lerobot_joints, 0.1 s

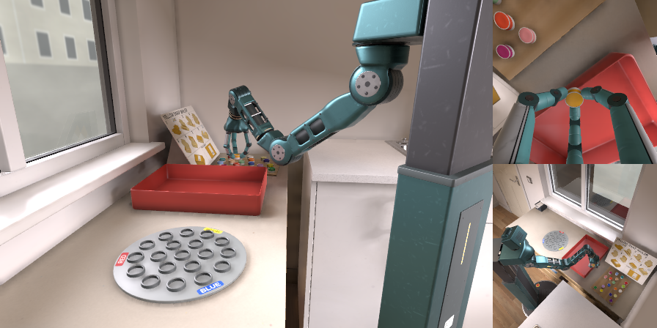R joints -13 45 91 -22 -101 -157, 609 77 936, 0 -1 -100, -93 37 -1, 25, tips 0 -22 152, 18 10 152, -17 10 152. Torso joints 582. Base. Camera -394 735 1239, 79 -55 -27, -58 -82 -1
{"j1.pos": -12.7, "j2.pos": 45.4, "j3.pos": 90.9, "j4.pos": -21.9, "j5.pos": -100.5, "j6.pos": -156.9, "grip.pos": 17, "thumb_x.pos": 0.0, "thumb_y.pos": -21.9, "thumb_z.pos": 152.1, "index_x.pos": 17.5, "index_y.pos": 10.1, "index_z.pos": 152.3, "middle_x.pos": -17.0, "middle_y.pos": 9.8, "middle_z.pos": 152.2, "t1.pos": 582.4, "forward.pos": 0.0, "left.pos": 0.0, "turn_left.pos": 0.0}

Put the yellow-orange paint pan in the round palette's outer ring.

{"j1.pos": -18.6, "j2.pos": 42.4, "j3.pos": 97.9, "j4.pos": -21.9, "j5.pos": -104.6, "j6.pos": -158.0, "grip.pos": 7, "thumb_x.pos": 0.0, "thumb_y.pos": -12.0, "thumb_z.pos": 147.8, "index_x.pos": 4.9, "index_y.pos": 2.6, "index_z.pos": 146.0, "middle_x.pos": -3.8, "middle_y.pos": 2.3, "middle_z.pos": 145.1, "t1.pos": 582.4, "forward.pos": 0.0, "left.pos": 0.0, "turn_left.pos": 0.0}
